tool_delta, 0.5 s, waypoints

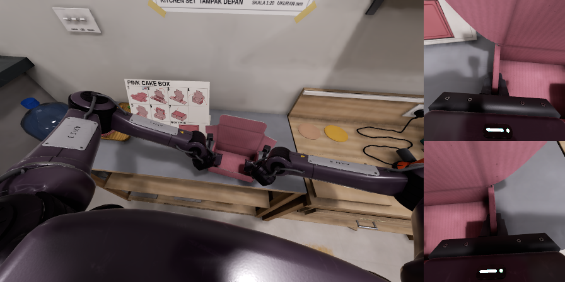R 205 632 305, 15 83 54, 96 0 -27, 9. L 3 631 362, 16 81 56, 96 0 -28, 9. Base. Head 13 54. Camera 656, 0 81 58, 100 0 0

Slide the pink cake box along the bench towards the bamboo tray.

R499499501500500500499 L500500500500501500499 B480622461
